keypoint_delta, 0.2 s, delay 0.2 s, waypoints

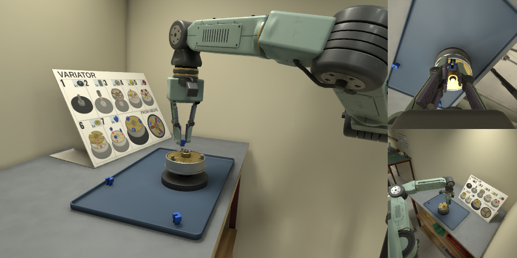R -21 159 628, 0 100 1, 97 0 25, 16. Base. Camera 273, 1 22 98, 100 -5 0

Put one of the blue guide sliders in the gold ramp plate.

R502502499505500502493500498 B500500500
